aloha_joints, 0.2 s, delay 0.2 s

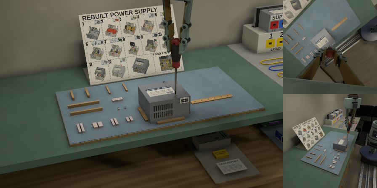R joints 6 36 78 -1 66 112, 896 -96 291, 1 -1 -100, -89 46 -2, 30. Torso joints 67. Base. Camera 914 1263 816, 7 -89 -46, -100 -6 -3
[0.105, 0.625, 1.355, -0.014, 1.148, 1.955, 0.17, 0.067, 0.000, 0.000, 0.000]

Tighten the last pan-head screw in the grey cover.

[0.111, 0.631, 1.344, -0.001, 1.156, 1.309, 0.12, 0.067, 0.000, 0.000, 0.000]
